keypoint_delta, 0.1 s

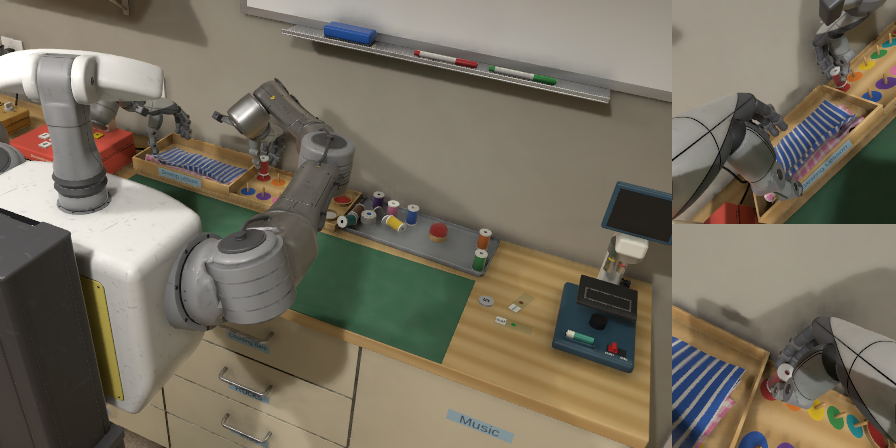R -138 787 1431, -7 99 15, 47 -10 88, 21, tips 15 32 134, 25 68 135, 6 70 135, -11 63 132. L -365 732 1403, 8 99 11, -60 14 -79, 77, tips 11 -4 134, 25 -97 135, 6 -98 135, -12 -98 131. Base. Camera 851, 4 56 83, 100 -7 0

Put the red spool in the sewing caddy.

R500505500508499515493502488t498508499i500496499m500496499 L500500500503499504497501496t500499499i500500500m500500500r500500500 B500500500
